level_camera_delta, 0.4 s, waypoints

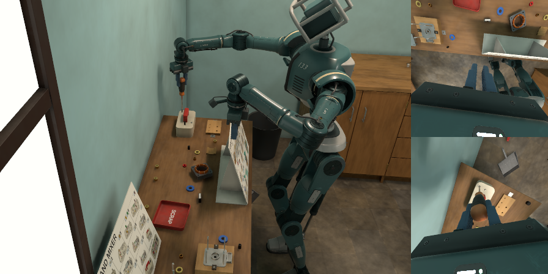R -103 1041 2006, 0 100 2, 84 -1 54, 28. L 123 904 1340, 0 100 0, 22 0 98, 13. Base. Camera 1275, 1 56 83, 100 -2 0

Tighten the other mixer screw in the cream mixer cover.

R500504500500560501472 L499500500 B500500500
